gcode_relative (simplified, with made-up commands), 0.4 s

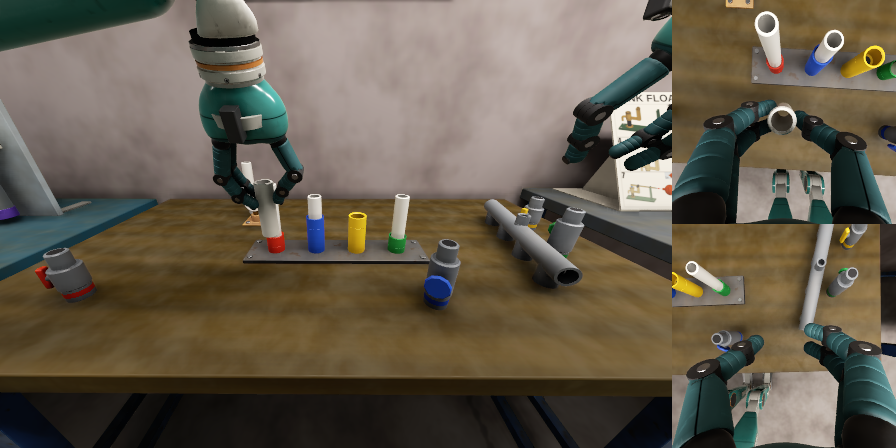R 469 -307 230, 43 1 -90, 1 -100 0, 44, tips 0 -31 145, 12 30 146, -12 30 147. L 514 102 162, 38 3 -92, 1 -100 -3, 16, tips 0 17 144, 12 -16 146, -12 -16 146. Base. Head 0 25. Camera 199 0 264, 91 0 -42, 0 -100 0

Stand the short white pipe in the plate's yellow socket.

T1 G91 G1 X0.0 Y0.0 Z0.0 A0.0 B0.0 C0.0 S44.5
T2 G91 G1 X50.5 Y-73.4 Z15.6 A-0.1 B0.9 C-6.4 S1.3
